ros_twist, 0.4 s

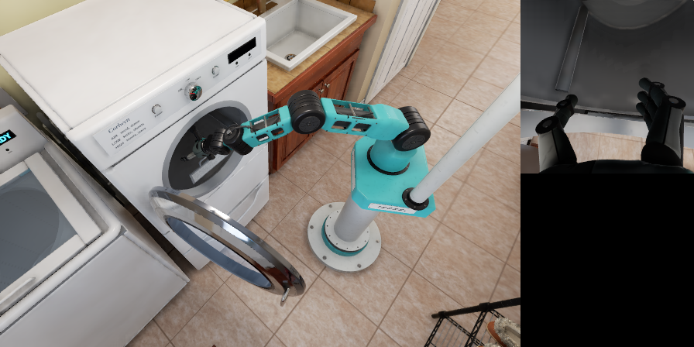R 797 103 933, 71 -22 -66, -41 -90 -14, 82, tips 0 -49 122, 19 48 123, 0 48 123, -19 48 123. Camera 384 700 1785, 12 -53 -84, -98 -17 -4

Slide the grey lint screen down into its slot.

twist: {linear: {x: 0.000, y: 0.000, z: -0.070}, angular: {x: 0.00, y: 0.00, z: 0.00}}
gripper: {position: 0.082}
thumb: {thumb_x: 0.000, thumb_y: 0.000, thumb_z: 0.000}
index: {index_x: 0.000, index_y: 0.000, index_z: 0.000}
middle: {middle_x: 0.000, middle_y: 0.000, middle_z: 0.000}
ring: {ring_x: 0.000, ring_y: 0.000, ring_z: 0.000}
